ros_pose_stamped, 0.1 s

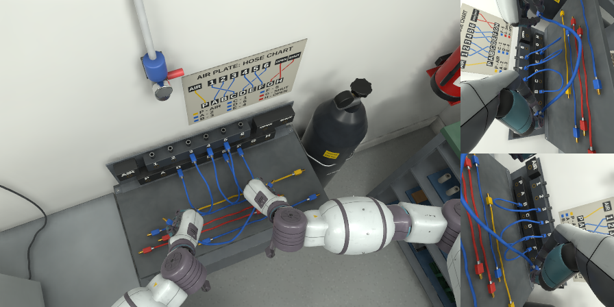R 640 -112 944, 34 -49 -80, 86 51 5, 2, tips 22 42 153, 24 72 155, 9 56 77. L 638 188 941, 45 42 -79, -66 76 2, 0, tips 20 -44 153, 24 -73 154, 9 -56 78. Base. Camera 347 153 2059, 36 -17 -92, -37 -93 2
right_pose: {position: {x: 0.6403, y: -0.1116, z: 0.9437}, orientation: {x: 0.476, y: 0.822, z: -0.135, w: 0.283}}
right_gripper: {position: 0.0020}
right_thumb: {thumb_x: 0.0221, thumb_y: 0.0416, thumb_z: 0.1527}
right_index: {index_x: 0.0241, index_y: 0.0720, index_z: 0.1550}
right_middle: {middle_x: 0.0091, middle_y: 0.0560, middle_z: 0.0774}
left_pose: {position: {x: 0.6377, y: 0.1882, z: 0.9415}, orientation: {x: -0.327, y: 0.888, z: 0.124, w: 0.300}}
left_gripper: {position: 0.0000}
left_thumb: {thumb_x: 0.0202, thumb_y: -0.0442, thumb_z: 0.1525}
left_index: {index_x: 0.0244, index_y: -0.0731, index_z: 0.1544}
left_middle: {middle_x: 0.0085, middle_y: -0.0559, middle_z: 0.0784}
base: {forward: 0.0000, left: 0.0000, turn_left: 0.000}

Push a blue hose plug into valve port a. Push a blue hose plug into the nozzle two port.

right_pose: {position: {x: 0.6597, y: -0.0853, z: 0.9498}, orientation: {x: 0.440, y: 0.842, z: -0.120, w: 0.287}}
right_gripper: {position: 0.0003}
right_thumb: {thumb_x: 0.0256, thumb_y: 0.0616, thumb_z: 0.1462}
right_index: {index_x: 0.0276, index_y: 0.0525, index_z: 0.1475}
right_middle: {middle_x: 0.0091, middle_y: 0.0560, middle_z: 0.0784}
left_pose: {position: {x: 0.6572, y: 0.1854, z: 0.9419}, orientation: {x: -0.249, y: 0.914, z: 0.099, w: 0.304}}
left_gripper: {position: 0.0003}
left_thumb: {thumb_x: 0.0286, thumb_y: -0.0792, thumb_z: 0.1370}
left_index: {index_x: 0.0309, index_y: -0.0383, index_z: 0.1376}
left_middle: {middle_x: 0.0085, middle_y: -0.0553, middle_z: 0.0786}
base: {forward: 0.0002, left: -0.0001, turn_left: 0.000}
